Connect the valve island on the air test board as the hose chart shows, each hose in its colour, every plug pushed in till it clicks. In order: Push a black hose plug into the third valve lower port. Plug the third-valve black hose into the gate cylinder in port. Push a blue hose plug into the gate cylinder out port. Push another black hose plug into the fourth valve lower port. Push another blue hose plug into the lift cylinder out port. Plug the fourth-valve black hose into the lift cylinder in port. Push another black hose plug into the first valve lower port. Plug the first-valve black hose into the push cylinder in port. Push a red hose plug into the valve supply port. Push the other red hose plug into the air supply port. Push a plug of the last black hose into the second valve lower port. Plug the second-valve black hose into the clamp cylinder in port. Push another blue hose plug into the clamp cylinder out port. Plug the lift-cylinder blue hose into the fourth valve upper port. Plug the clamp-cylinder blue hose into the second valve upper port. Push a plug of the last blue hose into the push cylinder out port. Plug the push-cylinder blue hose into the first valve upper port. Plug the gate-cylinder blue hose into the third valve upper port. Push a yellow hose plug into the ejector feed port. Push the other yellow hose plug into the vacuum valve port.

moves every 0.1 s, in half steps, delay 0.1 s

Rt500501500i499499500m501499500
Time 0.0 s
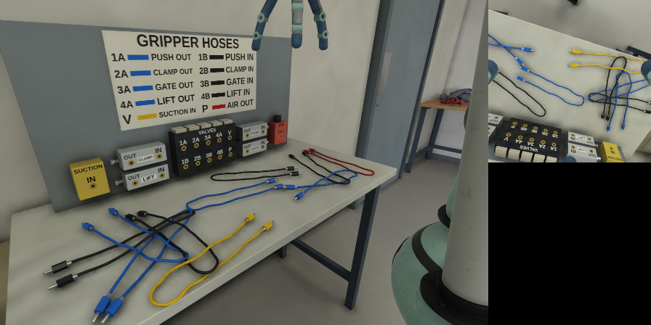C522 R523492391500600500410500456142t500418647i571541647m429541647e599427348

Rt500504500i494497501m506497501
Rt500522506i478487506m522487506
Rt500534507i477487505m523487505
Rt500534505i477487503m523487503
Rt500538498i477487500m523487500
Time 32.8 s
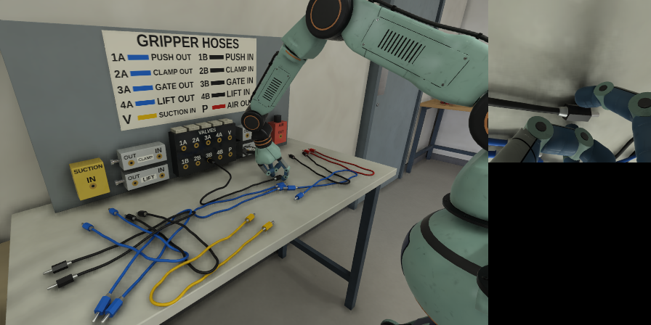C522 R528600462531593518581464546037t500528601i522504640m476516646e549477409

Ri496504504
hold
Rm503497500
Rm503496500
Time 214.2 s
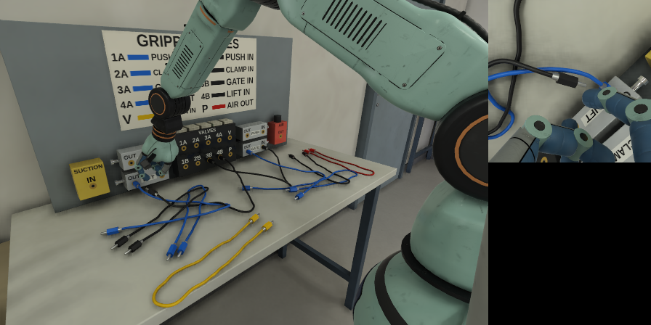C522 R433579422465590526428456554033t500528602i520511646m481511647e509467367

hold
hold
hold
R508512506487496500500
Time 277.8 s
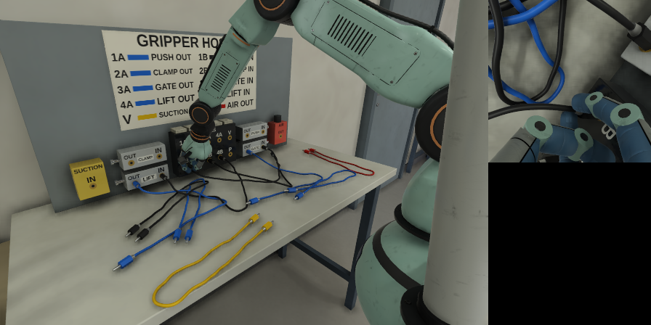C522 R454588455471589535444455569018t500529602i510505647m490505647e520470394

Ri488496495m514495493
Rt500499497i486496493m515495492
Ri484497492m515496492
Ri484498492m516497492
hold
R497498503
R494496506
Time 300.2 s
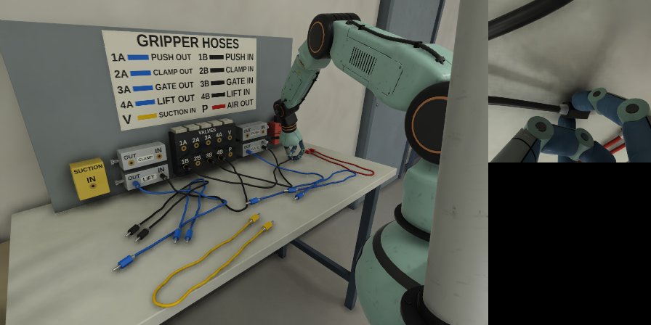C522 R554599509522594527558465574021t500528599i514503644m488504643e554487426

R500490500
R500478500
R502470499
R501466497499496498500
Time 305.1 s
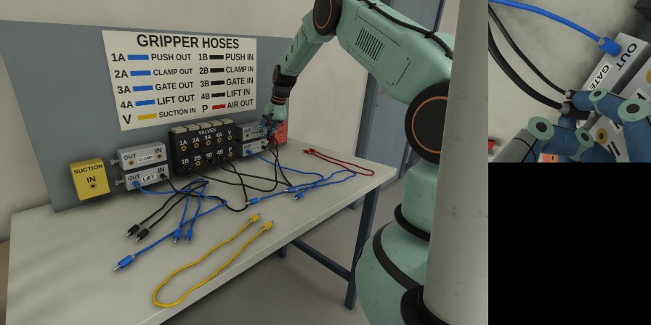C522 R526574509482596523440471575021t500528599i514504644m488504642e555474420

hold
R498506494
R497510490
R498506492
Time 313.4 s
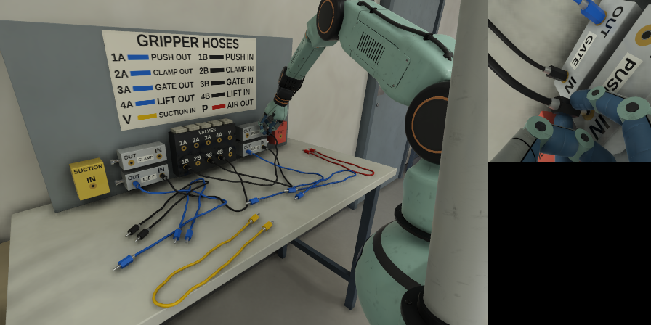C522 R526572519472590534443456569020t500528599i514501642m489499641e558476422

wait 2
R500498500501500502500
R500496500503500503500
R500496500
R498498501
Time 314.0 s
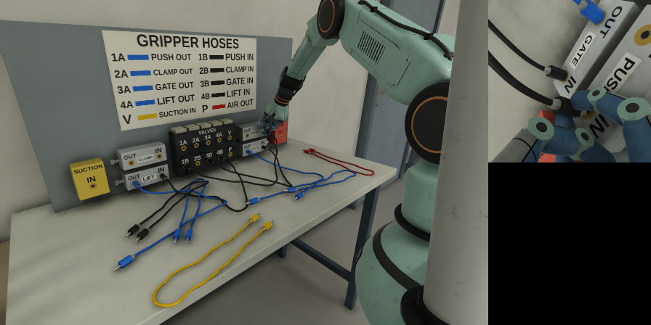C522 R526572519471589535444454569020t500528599i514502643m489500641e558475421

R496498506
R492498509
R491498511
R490498514
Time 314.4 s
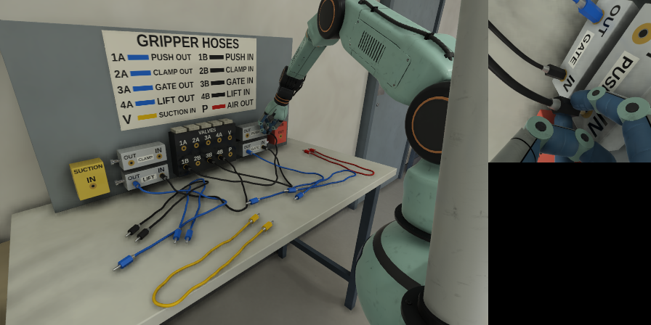C522 R525572519471589535444454569020t500528599i514501643m489499640e558476421

R488500514
R492502507t500500503
R495498504t500500502m508501496
R497500503t500500499i491500495m509501495
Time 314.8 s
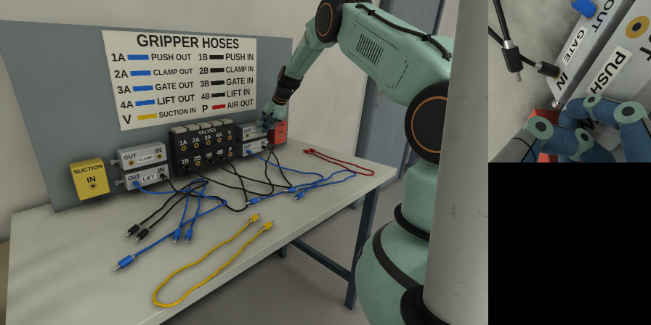C522 R524571521471589535444454569010t500528600i506502640m495501639e557478422

R500500500i490500494m511501494
R503502495i489500494
R504502494i488498493m512499493
Rt500500501
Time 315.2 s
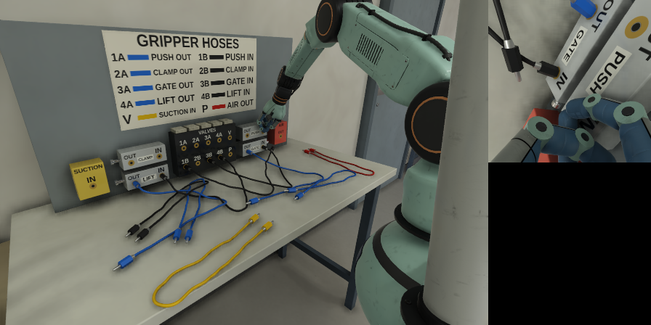C522 R524572521471589535444454569010t500528599i506502639m495501638e557477422

Ri488497492
Rt500500502
hold
Rt500500502i493498499m507499499
Rt500500501i512509507m488509507
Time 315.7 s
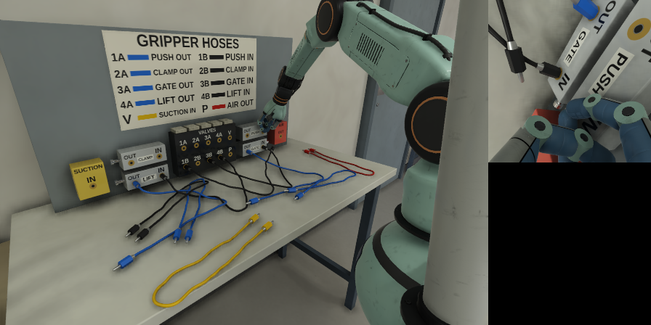C522 R524572520471589535444454569010t500528601i506502639m495501638e558477422

Rt500500498i512509507m488509507
Rm489508505
Ri511508503m492505503
Ri510509503m494504502
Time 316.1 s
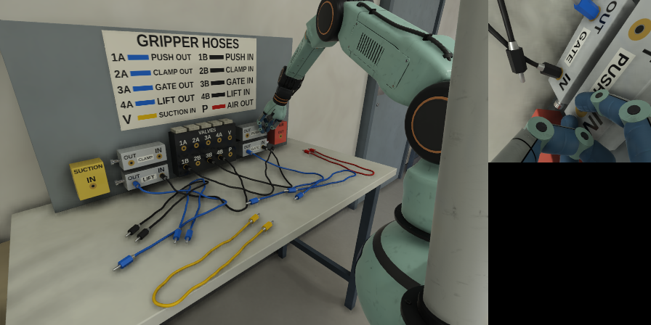C522 R525572520471589535444454569025t500528600i515507645m485508645e558477422

Ri510511503m491506503
Rt500500501i510513503m489508504
Ri508514503m489509504
Rt500500502i505514502m492509503
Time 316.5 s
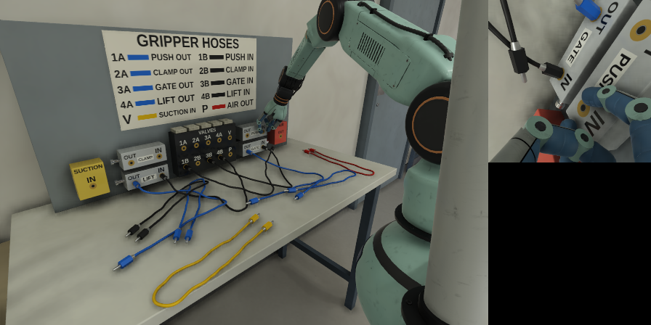C522 R525572520471589535443454569035t500528599i522511647m478511647e558477422

Rt500500502i502513501m498508501
Ri499513501m507503498
hold
Ri497500500
R498498494500510500500i494500499
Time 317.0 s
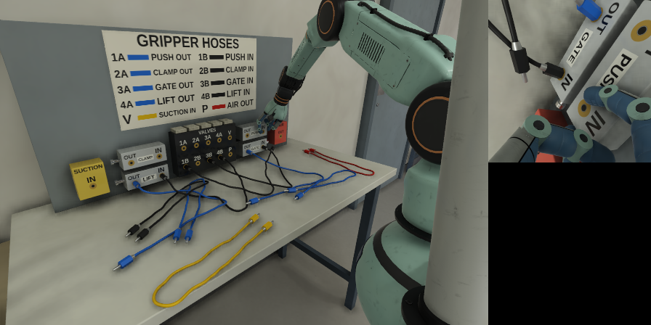C522 R525572520471589535443454568042t500528602i523511647m472518649e558477422

R504496480502522499500i492501498
R508496472502532499500i492502497
R508498474503542501500i499500500
R506500481502548499500i503499501
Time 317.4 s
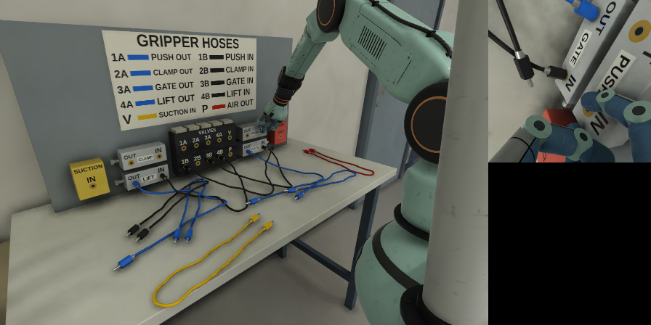C522 R526571517476588540453453575035t500528602i515512645m478519648e557471419

R503500491502534499500i505499502
R501500497502514499500
Ri502500500
hold
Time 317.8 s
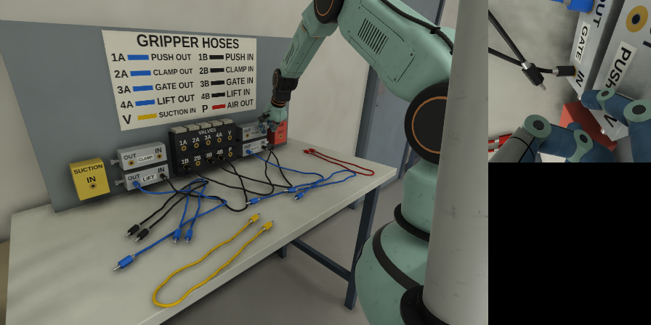C522 R527571514486588546473452583036t500528602i519511647m479518647e554468415

Rm501493499
hold
hold
Rm501498500
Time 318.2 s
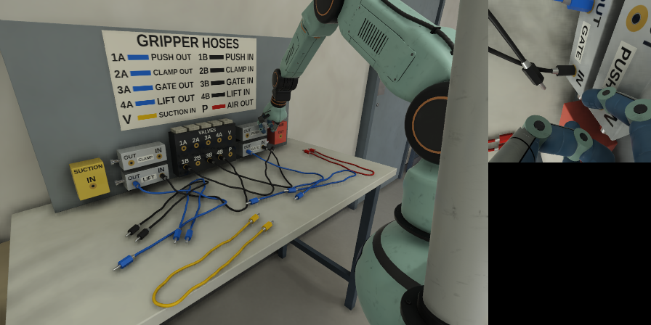C522 R527571514486588546473452583034t500528602i519511646m479513647e554468415

hold
hold
hold
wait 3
R503510484502520506500
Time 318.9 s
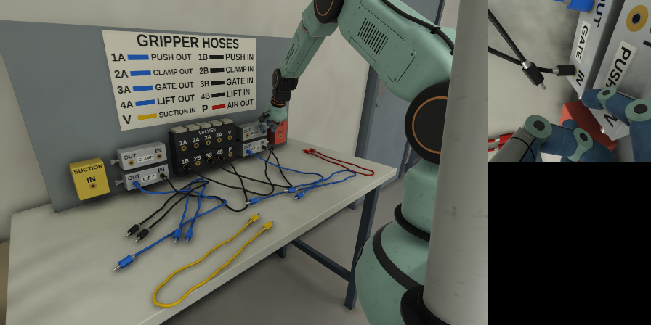C522 R527571514486588546473452583033t500528602i520511646m480512647e554468415

R507522468503540510500
R507524464505544509500
R506524467505542509500
R504526473506542511500
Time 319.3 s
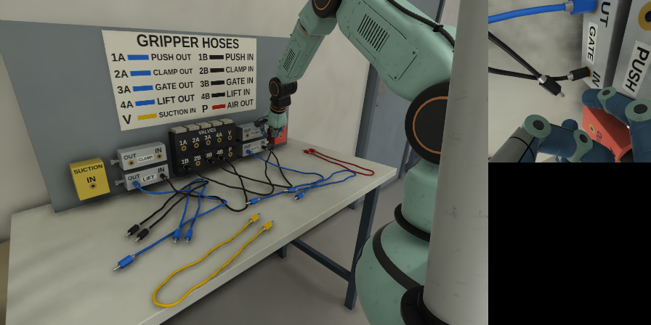C522 R529575508493586551498449586033t500528602i520511646m480512647e552466413

R506532479504544511500
R503540491503538510500
R501544504504528505500
R500544513503518503500
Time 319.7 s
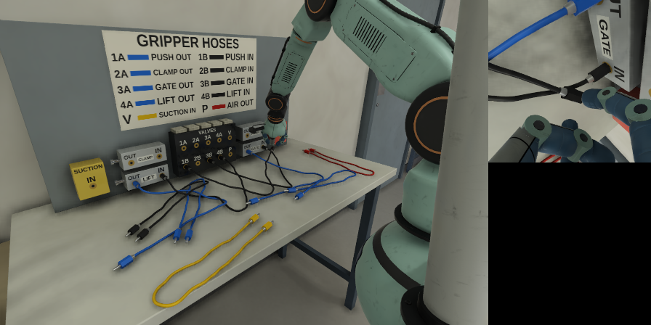C522 R529583504502584554526448581033t500528602i520511646m480512647e549467413

R499534517
R502522512
hold
hold
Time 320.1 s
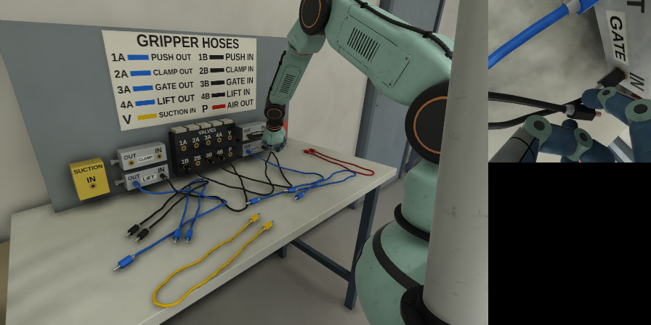C522 R530590507504584554531447579033t500528602i520511646m480512647e547474416

R497498499
R497498497
hold
hold
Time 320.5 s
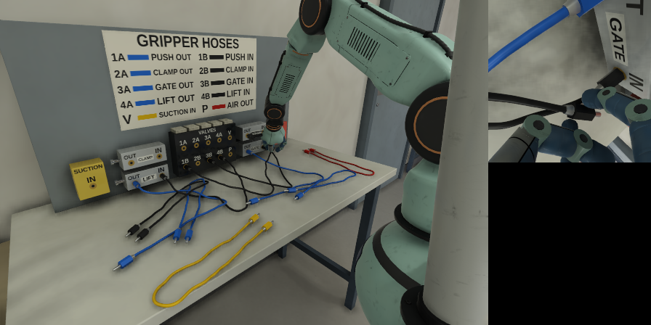C522 R529589507504584555531447579033t500528602i520511646m480512647e546474416

hold
Ri492495499m508496500
Ri487492493m513492493
Ri487493493m513492493
Ri487493493m513493493
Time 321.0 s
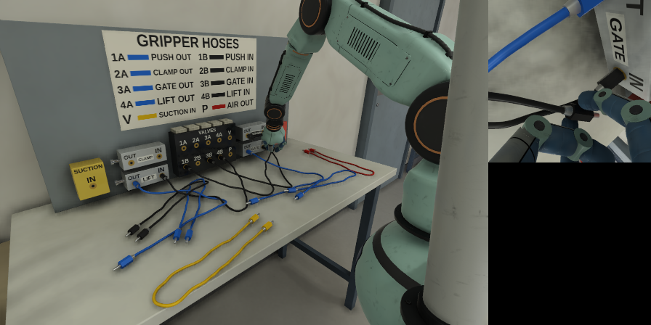C522 R529589507504584555531447579025t500528602i515508645m485508646e546474416

Ri485497492m514496492
Ri484499492m515498492
Ri484501492
Rt500500498
